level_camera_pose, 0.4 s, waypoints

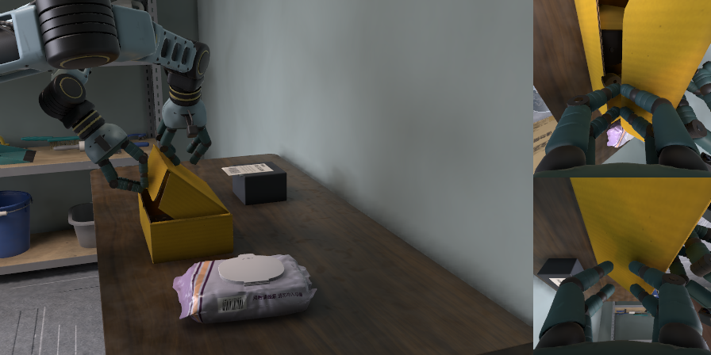R -175 269 1119, -14 90 40, -95 0 -32, 19, tips 19 -19 131, 19 16 131, -19 19 131, -19 -19 131. L -253 315 1069, 62 79 3, 76 -60 26, 0, tips 18 4 130, 19 -8 131, -19 -10 131, -19 4 130. Base. Camera 445, 0 28 96, 100 1 0
R456567530486590540405500468019t500500500i500500500m500500500r500500500 L437579517562579503576440526000t500500500i500500500m500500500r500500500 B500500500

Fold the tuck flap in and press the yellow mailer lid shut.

R452574528487590541405500468023i500504501 L437584518561579503576441526000t500501500i500504498m500503499r500497499
